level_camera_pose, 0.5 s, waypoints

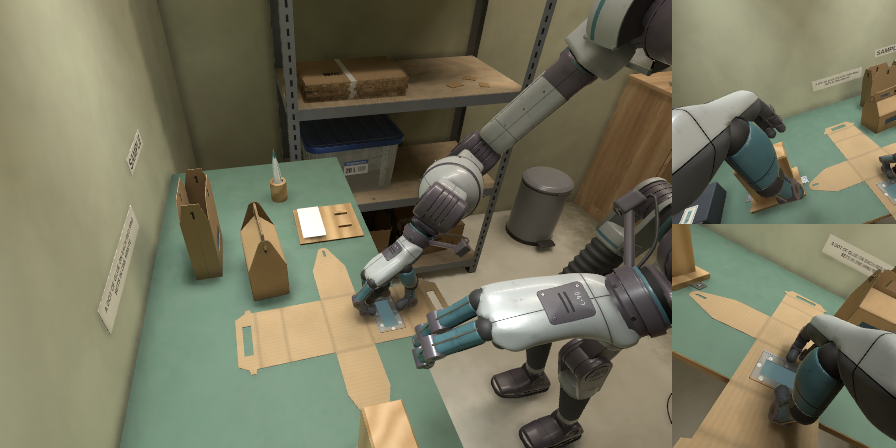R 107 696 573, 2 98 -18, -97 -3 -25, 27, tips 25 26 133, 25 91 135, 9 55 81. L 158 415 296, -27 92 28, 95 21 24, 90, tips 21 -3 153, 30 -113 155, 6 -113 154. Base. Camera 697, 0 62 78, 100 0 0
R527674393502598482403497475027t500500500i500500500m500500500 L539604324473592528595521524090t500500500i500500500m500500500 B500500500

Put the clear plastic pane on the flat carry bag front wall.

R527673393502598482403497475031t499495503i499504503m500499512
